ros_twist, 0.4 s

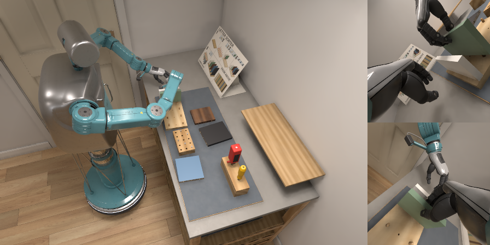R 493 115 120, 0 -3 -100, 2 100 -3, 10, tips 16 34 125, 21 59 125, 4 58 125. L 491 258 84, 40 -2 -92, -86 34 -38, 30, tips 15 -24 124, 21 -69 125, 4 -69 126. Base. Camera 280 -999 1219, 16 61 -78, 97 -26 0

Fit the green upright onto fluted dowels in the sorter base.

right_twist: {linear: {x: -0.001, y: 0.002, z: 0.017}, angular: {x: 0.01, y: 0.00, z: 0.00}}
right_gripper: {position: 0.014}
right_thumb: {thumb_x: -0.002, thumb_y: -0.057, thumb_z: 0.019}
right_index: {index_x: 0.001, index_y: 0.035, index_z: 0.013}
right_middle: {middle_x: -0.001, middle_y: 0.031, middle_z: 0.012}
left_twist: {linear: {x: 0.000, y: 0.000, z: 0.000}, angular: {x: 0.00, y: 0.00, z: 0.00}}
left_gripper: {position: 0.030}
left_thumb: {thumb_x: 0.000, thumb_y: 0.000, thumb_z: 0.000}
left_index: {index_x: 0.000, index_y: 0.000, index_z: 0.000}
left_middle: {middle_x: 0.000, middle_y: 0.000, middle_z: 0.000}
cmd_vel: {linear: {x: 0.000, y: 0.000}, angular: {z: 0.000}}
